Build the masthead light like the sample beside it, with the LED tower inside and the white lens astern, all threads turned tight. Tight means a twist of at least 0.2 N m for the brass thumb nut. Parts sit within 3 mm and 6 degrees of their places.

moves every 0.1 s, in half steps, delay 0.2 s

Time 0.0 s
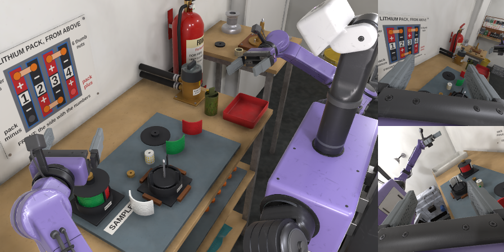C539 R538643498434507425431535564094e645675511 L437621397499507600600501501094e496651292

hold
B499500506
B495500519
B490500538
R502498496 L503498494 B487499554
R501498494 L503498492 B485499563
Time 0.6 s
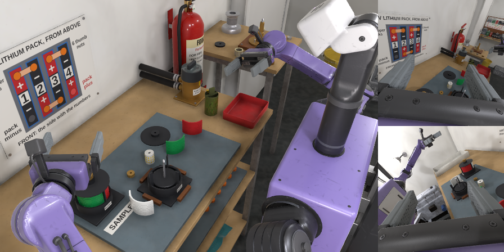C539 R535644496437507423429535561094e643675512 L438622392496507600600500504094e499651289

L501500494 B484499562
R498500500 B486499555
B489500543
L498500504 B494500525
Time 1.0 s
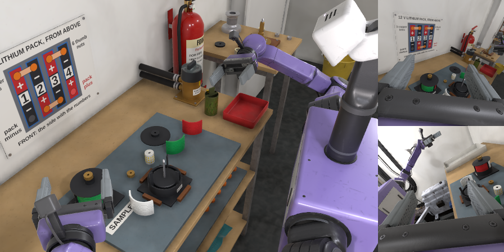C539 R524643482451507413419535548094e628675517 L447621362478507597598500522094e523651273

L496500504
R500502504 L497500506
hold
L500500502
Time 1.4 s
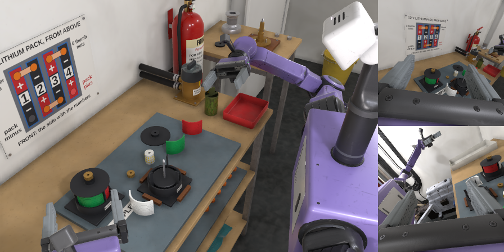C539 R520643477457507410416534543094e619675519 L451621352472507596596501528094e537651267

hold
hold
hold
hold
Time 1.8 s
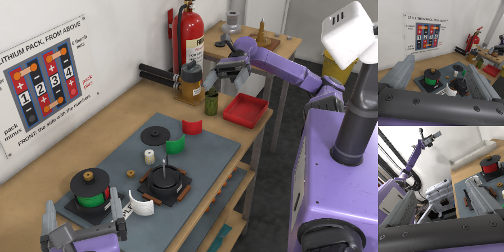C539 R521643477457507410416534543094e620675519 L451621353472507596596501528094e536651267

hold
hold
R485512495508502495460
R469528491515504492460
R448546487523506486462
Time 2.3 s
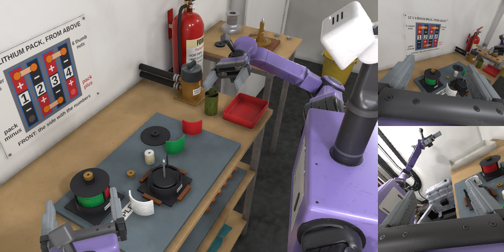C539 R520643477457507410416535543094e620675519 L451621353472507596596500528094e536651267

R436558484528510483500
R428566483534512481500
R426570481536514480500
R426570481536514480500
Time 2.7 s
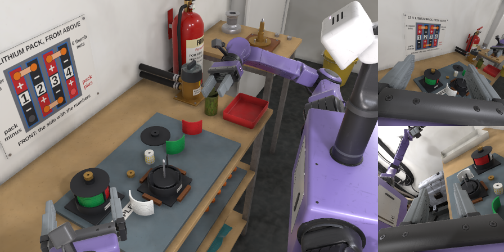C539 R512651475455522413421535550046e616668522 L451621353472507596596501528094e536651267

R424570483536516482500
R424568483536518482500
R424568485537518484500
R426568485537518484500
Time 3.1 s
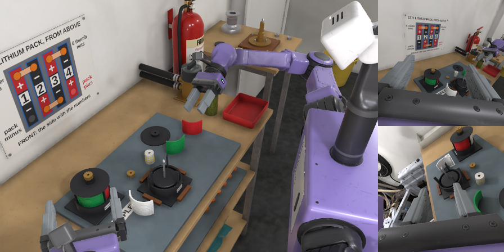C539 R498664472453546425430531564046e606653526 L451621353472507596596501528094e536651267

R426568485537520484500
R426568485537520486500
R428568487537520486500
R433566489537520488500
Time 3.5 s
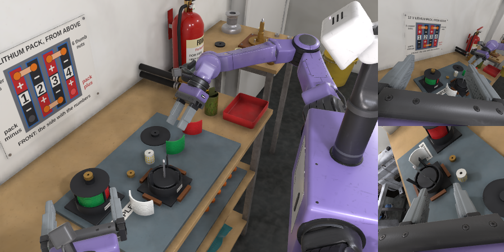C539 R484677469452567444440522577046e591637525 L451621353472507596596501528094e536651267

R437562490535520490500
R451552493527516493500
R467538495520512496500
R486520499
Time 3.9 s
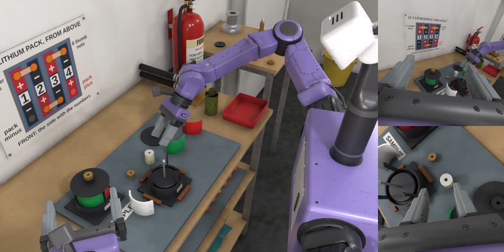C539 R471689466453582467452507587046e572623517 L451621353472507596596500528094e536651267

R496508500504504500500
hold
hold
hold
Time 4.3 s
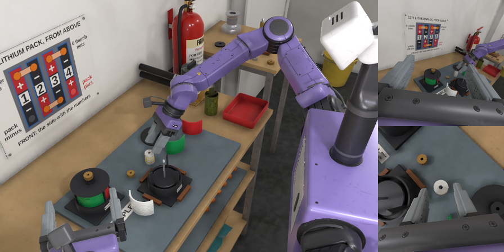C539 R467694466453585477457500590046e565619512 L451621353472507596596500528094e536651267

R493514495
R487530491
R481540490
R479540490
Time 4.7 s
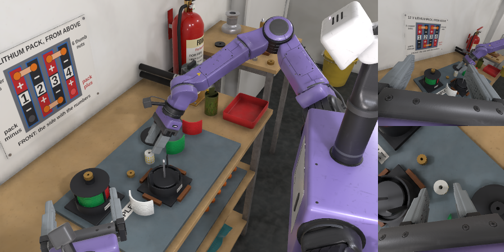C539 R467695466453585477457500590046e564619512 L451621353472507596596500528094e536651267

R483528494
R489518495
hold
hold
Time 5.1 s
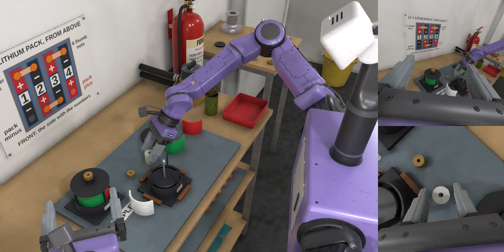C539 R463702464453585477457500590046e559621510 L451621353472507596596500528094e536651267

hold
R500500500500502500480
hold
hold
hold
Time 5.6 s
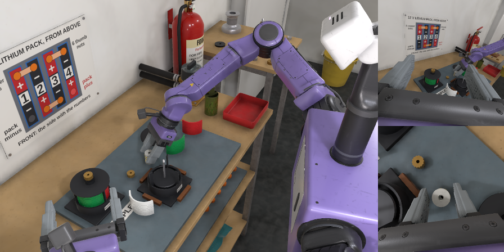C539 R463703464453585477457500590046e558622509 L451621353472507596596500528094e536651267

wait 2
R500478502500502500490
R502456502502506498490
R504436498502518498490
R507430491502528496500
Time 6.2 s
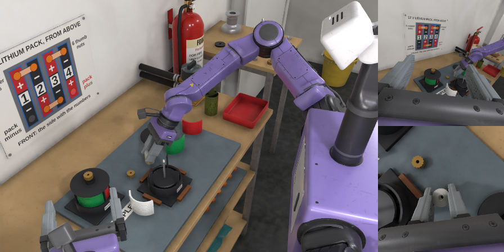C539 R463702464453585478458500591028e558621509 L451621353472507596596500528094e536651267

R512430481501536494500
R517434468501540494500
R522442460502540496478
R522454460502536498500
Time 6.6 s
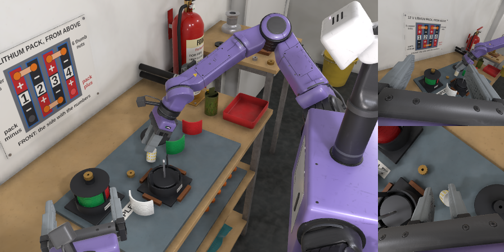C539 R464690462452587486472500596022e561613505 L451621353472507596596501528094e536651267

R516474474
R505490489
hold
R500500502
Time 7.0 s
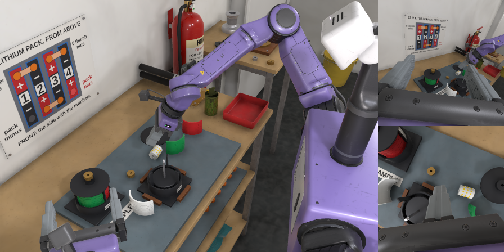C539 R468681455452587498495500600000e562603497 L451621353472507596596500528094e536651267

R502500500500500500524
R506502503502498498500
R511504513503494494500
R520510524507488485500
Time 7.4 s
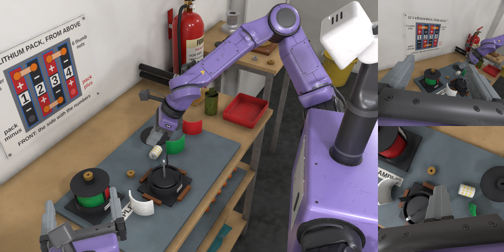C539 R468681455452588498495500600000e562603497 L451621353472507596596500528094e536651267

R529514533508484481500
R536516539510480477500
R540516540509478473500
R540518542509476471500
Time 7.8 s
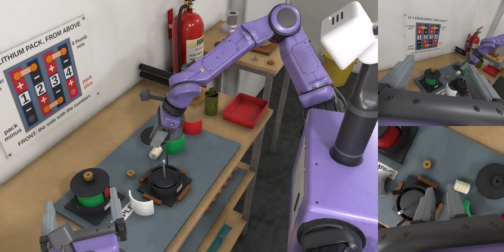C539 R471682459459591498488497599024e563604499 L451621353472507596596500528094e536651267

R540520540507476471500
R538520540507474473500
R538522538507474473500
R536522537505476473500
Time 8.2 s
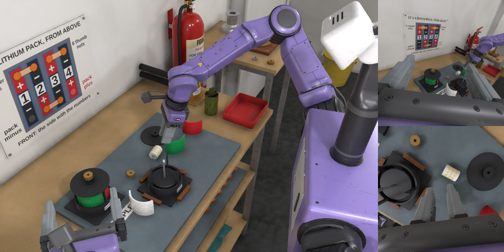C539 R479686467475597498473495596024e564607502 L451621353472507596596500528094e536651267

R531524531503478474500
R522522522502482478500
R516520515502486484500
R509514507503490492500
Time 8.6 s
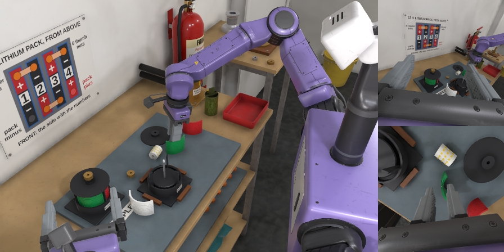C539 R485690473492600499457498590024e564608503 L451621353472507596596500528094e536651267

R502506502502496496500
hold
hold
hold
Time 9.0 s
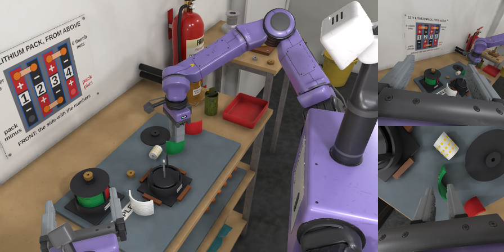C539 R487693475500600500450500587024e562609503 L451621353472507596596500528094e536651267

R502514500
R502526500500500502500
R502536500
R500536500
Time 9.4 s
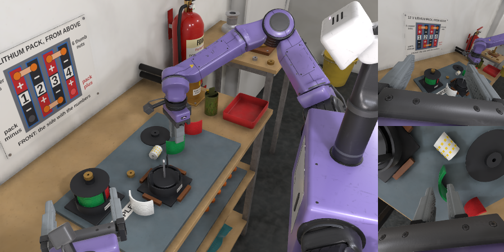C539 R487694475500600500451500587024e561609503 L451621353472507596596500528094e536651267

R500526500
R500516500
hold
hold
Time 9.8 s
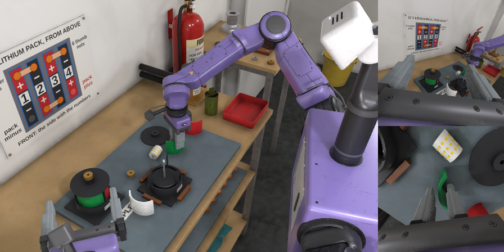C539 R487700475500600500451500587024e560612503 L451621353472507596596500528094e536651267

hold
R500500500500500500482
hold
hold
hold
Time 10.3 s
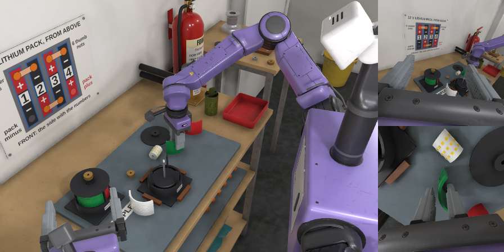C539 R487700475500600500451500587021e559612504 L451621353472507596596500528094e536651267

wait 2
R500480500
R500458498500502500500
R499430486500508500500e516470482
R497416472500514500500e511464473
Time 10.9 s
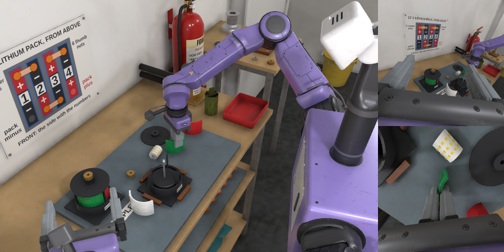C539 R487698475500600500451500587006e560612504 L451621353472507596596500528094e536651267

R493414448500518500500
R489422427500520500500
R485434411500520500500
R485442405500520500500
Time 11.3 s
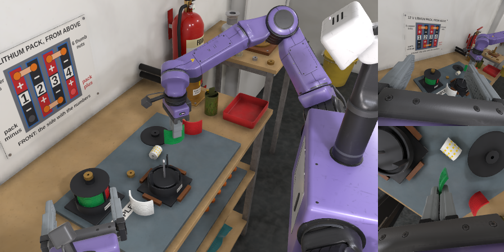C539 R487683469499600500459500591006e562606499 L451621353472507596596501528094e536651267

R484448401500520500500
R484454397500520500500
R484464395498522500500
R484476395498524500500e467488429
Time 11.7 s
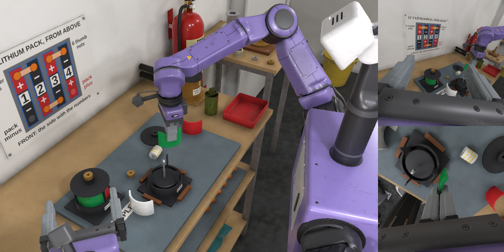C539 R483672451499600501471499596006e558601490 L451621353472507596596500528094e536651267

R485504405498526500500
R488530421500524500500
R493546450500520500500
R496542478498512500500
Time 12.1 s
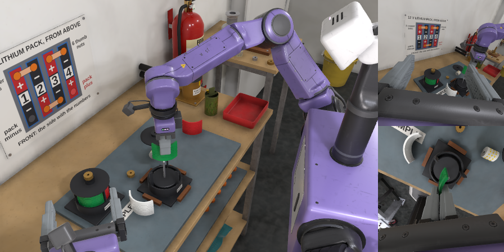C539 R480670432500600500487500599006e551598477 L451621353472507596596500528094e536651267

R498528496498506500500
hold
hold
hold
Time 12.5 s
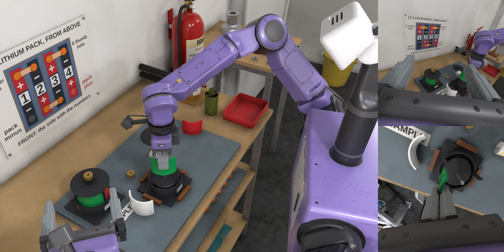C539 R479677427500600500495500600006e547601473 L451621353472507596596500528094e536651267

R500502500
R500508500
R500514500
R500518500
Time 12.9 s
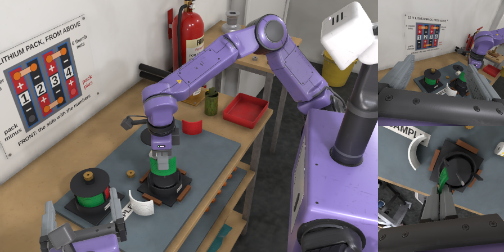C539 R479677427500600500494500600006e547601473 L451621353472507596596500528094e536651267

R500526500
R500534502
R500542502
R500546504
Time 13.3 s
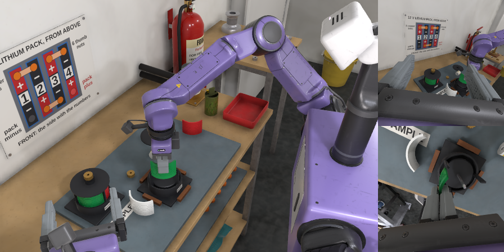C539 R479681427500600500495500600006e546602473 L451621353472507596596500528094e536651267

R500542502
R500536502
R500528500
R500524500
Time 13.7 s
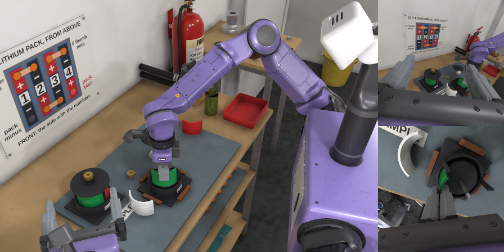C539 R479689427500600500495500600006e543605474 L451621353472507596596500528094e536651267

hold
hold
hold
R500502500500500500511
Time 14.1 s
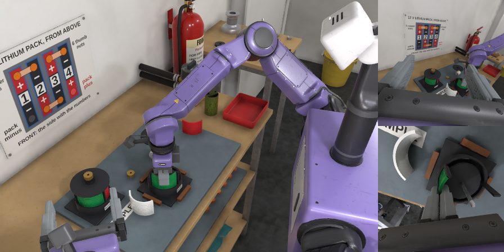C539 R479693427500600500494500600006e542606474 L451621353472507596596501528094e536651267

hold
hold
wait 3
R500476502e510486497
R500452502498498502500e520478498
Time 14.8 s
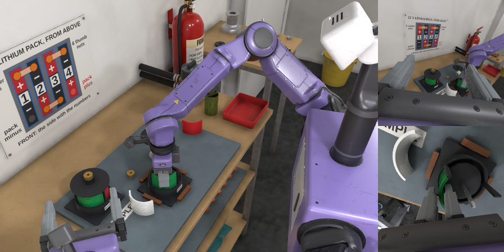C539 R479693427500600500494500600017e542606474 L451621353472507596596500528094e536651267

R500426500494492505500
R500416500487482507500
R499422510481474508500
R496440520479468510529
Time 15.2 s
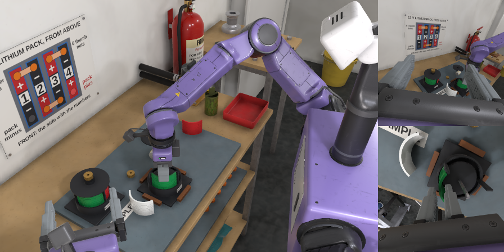C539 R479686428499600499493501600017e545603474 L451621353472507596596500528094e536651267

R495462535479466514500
R494478543477466516500
R495492553477468516500
R494504559480468518500
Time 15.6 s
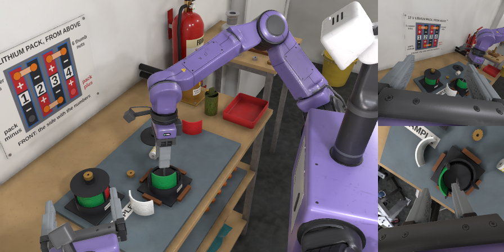C539 R479674431493599485473512596047e551603485 L451621353472507596596500528094e536651267

R493514567480468520500
R493522571480468520500
R492528577482468522500
R492534579482470522500
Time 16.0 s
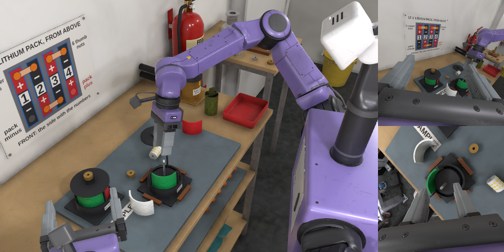C539 R477674441486594470452520585046e557610500 L451621353472507596596500528094e536651267

R492540581482470524500
R492542581482470526500
R492544579483472528500
R491544575485472528500
